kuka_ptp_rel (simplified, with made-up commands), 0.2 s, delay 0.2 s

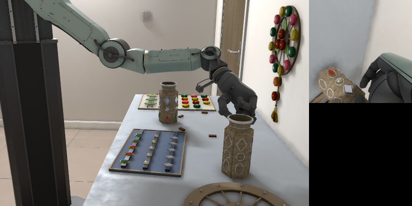R joints -50 46 49 -50 -66 -29, 708 438 137, 61 -68 -40, 56 73 -39, 7, tips 22 37 129, 24 75 131, 8 52 88, -13 48 78. Torso joints 644. Camera 1261 -188 431, -82 50 -29, 52 85 1

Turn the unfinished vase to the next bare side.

PTP_REL {A1 1.14, A2 0.29, A3 3.83, A4 5.04, A5 -3.08, A6 2.57}
GRIP(6.8)
SET_ring({ring_x 0.0, ring_y 0.0, ring_z 1.2})
